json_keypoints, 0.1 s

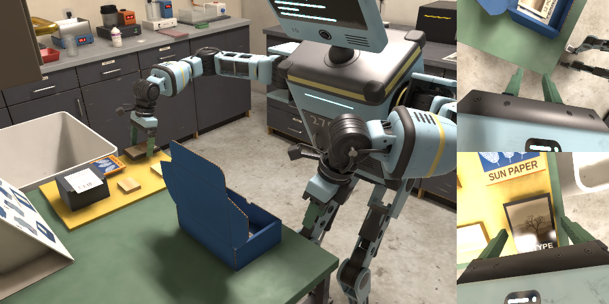R 516 -538 894, 25 -2 -97, -4 -100 1, 109. L 530 241 1022, 6 -27 -96, -99 -17 -2, 39. Base. Camera 1094 653 1562, -56 -68 -48, -75 66 -5
{"right": {"points": [485.9, -535.8, 1009.7, 518.4, -473.3, 893.1, 513.6, -602.0, 893.9]}, "left": {"points": [522.0, 273.4, 1137.6, 500.4, 236.3, 1021.7, 558.8, 246.3, 1022.8]}, "base": [0.0, 0.0, 0.000]}

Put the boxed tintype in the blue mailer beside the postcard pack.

{"right": {"points": [485.9, -536.0, 1006.1, 518.7, -473.5, 889.6, 513.8, -602.2, 890.4]}, "left": {"points": [521.8, 273.7, 1137.6, 500.3, 236.6, 1021.7, 558.7, 246.6, 1022.8]}, "base": [-0.1, 0.0, 0.000]}
